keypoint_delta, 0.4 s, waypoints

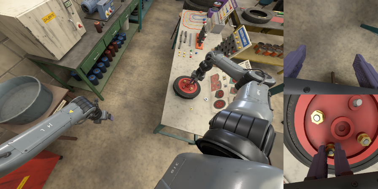R 471 723 517, -1 100 0, -90 -1 44, 18. L -257 658 160, 3 100 3, 100 -3 2, 94. Base. Camera 818, 0 88 47, 100 0 0

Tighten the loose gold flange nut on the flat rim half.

R501500500511500494490500506 L501500500 B500500500
